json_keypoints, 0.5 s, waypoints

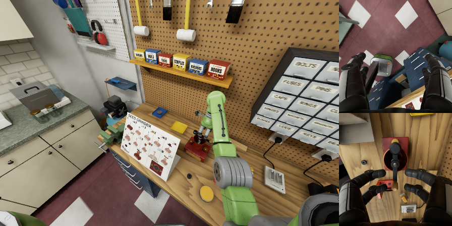R 556 -240 229, 0 0 -100, 78 -62 -1, 36, tips 18 -26 131, 18 26 131, -18 26 131, -18 -26 131. L 179 668 251, 0 0 -100, 99 15 0, 126, tips 18 74 147, 18 -74 147, -18 -74 147, -18 74 147. Base. Head -2 42. Camera 117 -2 795, 75 -3 -66, -4 -100 0
{"right": {"points": [556.2, -240.9, 348.8, 533.8, -223.0, 229.0, 577.6, -257.6, 228.6], "thumb": [18.2, -25.8, 130.5], "index": [18.4, 26.0, 130.7], "middle": [-18.4, 26.1, 130.7], "ring": [-18.4, -26.0, 130.8]}, "left": {"points": [179.0, 668.3, 370.5, 251.2, 679.4, 250.5, 106.9, 656.9, 250.5], "thumb": [18.4, 74.0, 146.6], "index": [18.4, -74.1, 146.5], "middle": [-18.4, -74.1, 146.5], "ring": [-18.4, 74.1, 146.5]}, "base": [0.0, 0.0, 0.000], "head": [-0.041, 0.725]}

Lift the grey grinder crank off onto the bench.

{"right": {"points": [556.1, -238.3, 296.6, 534.5, -219.8, 176.7, 576.9, -256.4, 176.5], "thumb": [18.2, -25.8, 130.9], "index": [18.4, 26.3, 130.8], "middle": [-18.4, 26.3, 130.8], "ring": [-18.4, -26.2, 130.9]}, "left": {"points": [179.7, 668.3, 370.6, 251.9, 679.5, 250.6, 107.5, 657.0, 250.7]}, "base": [0.1, 0.0, 0.000]}
